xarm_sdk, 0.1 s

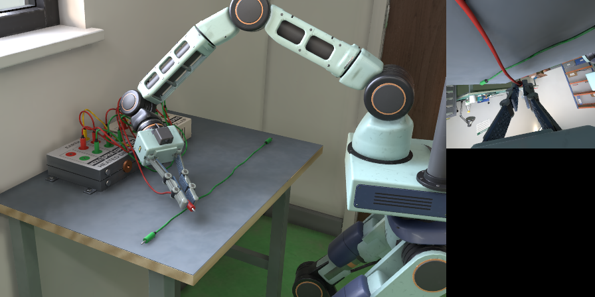R 447 209 52, -59 65 -47, -73 -68 -2, 12. Base. Camera 200 1249 640, 15 -90 -40, -98 -18 3
arm.set_servo_cartesian([446.6, 209.2, 51.6, -177.4, 62.0, -45.0])
arm.set_gripper_position(77)
base.move(0.0, 0.0, 0.0)

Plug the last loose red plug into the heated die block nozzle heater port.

arm.set_servo_cartesian([462.4, 200.7, 91.2, -175.0, 54.0, -40.6])
arm.set_gripper_position(0)
